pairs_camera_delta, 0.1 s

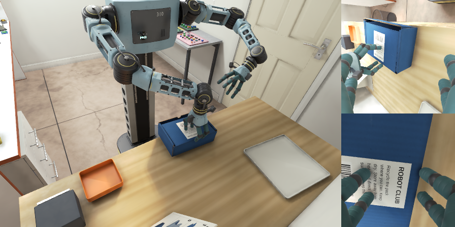R 111 88 880, -7 74 67, 54 59 -60, 61, tips 19 -43 131, 19 35 131, -19 35 131, -19 -42 131. L 281 -122 960, -66 74 16, 54 32 78, 112, tips 19 66 131, 19 -66 131, -19 -66 131, -19 66 131. Base. Camera 1513, 5 -75 -66

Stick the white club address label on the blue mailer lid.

R: position x=+1 y=+5 z=+1 rotation rx=-0.8 ry=+0.3 rz=-0.4 grip=+9 thumb thumb_x=+0 thumb_y=-2 thumb_z=+0 index index_x=+0 index_y=+8 index_z=+0 middle middle_x=+0 middle_y=+8 middle_z=+0 ring ring_x=+0 ring_y=+0 ring_z=+1 | L: position x=+0 y=+2 z=-1 rotation rx=+0.1 ry=+0.0 rz=+0.0 thumb thumb_x=+0 thumb_y=+0 thumb_z=+0 middle middle_x=+0 middle_y=+1 middle_z=+0 ring ring_x=+0 ring_y=+1 ring_z=+0 | base forward=+0 left=+0 turn_left=+0.0
